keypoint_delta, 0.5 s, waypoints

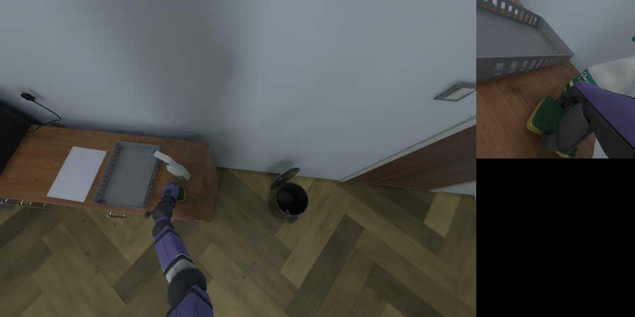R -341 949 164, 0 100 0, -23 0 97, 49, tips 16 15 122, 21 78 123, 4 78 123, -12 78 120, -28 77 107. Base. Camera 1701, 0 93 36, 100 0 0

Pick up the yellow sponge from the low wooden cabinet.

R500475500491500536509500464t501523496i499482498m500486499r500486500l501489501
